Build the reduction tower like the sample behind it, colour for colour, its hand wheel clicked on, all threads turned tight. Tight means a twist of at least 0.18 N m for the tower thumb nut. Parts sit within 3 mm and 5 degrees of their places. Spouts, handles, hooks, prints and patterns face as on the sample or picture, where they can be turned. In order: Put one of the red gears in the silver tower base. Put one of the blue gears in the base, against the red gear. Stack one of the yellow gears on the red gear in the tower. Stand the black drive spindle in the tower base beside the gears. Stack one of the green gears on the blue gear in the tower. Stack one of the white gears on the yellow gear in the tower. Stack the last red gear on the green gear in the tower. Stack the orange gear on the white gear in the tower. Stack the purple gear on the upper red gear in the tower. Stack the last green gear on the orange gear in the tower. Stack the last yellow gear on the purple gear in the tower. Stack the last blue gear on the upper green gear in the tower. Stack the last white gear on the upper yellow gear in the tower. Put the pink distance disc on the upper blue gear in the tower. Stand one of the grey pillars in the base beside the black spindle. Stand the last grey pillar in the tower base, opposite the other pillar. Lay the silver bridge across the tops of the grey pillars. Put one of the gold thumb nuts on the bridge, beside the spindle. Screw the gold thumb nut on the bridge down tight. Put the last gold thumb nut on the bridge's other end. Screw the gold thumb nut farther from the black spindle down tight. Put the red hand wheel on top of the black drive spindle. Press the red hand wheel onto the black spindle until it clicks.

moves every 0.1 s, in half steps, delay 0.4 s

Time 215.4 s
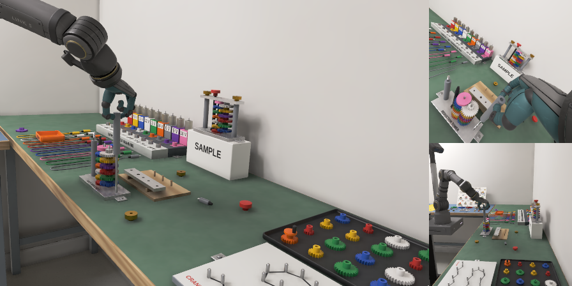C513 R445537459483596521567496574005t515526590i515549592m506537553e363474434

R500548500
R500534500
R500524500
hold
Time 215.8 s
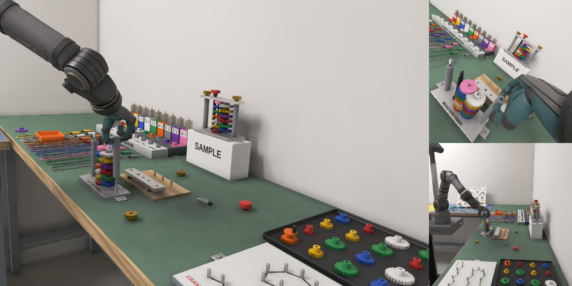C513 R446551459483596521567496574005t516525590i516549592m506537553e367476435

R500506500
hold
hold
R500498500t500502500i500498499
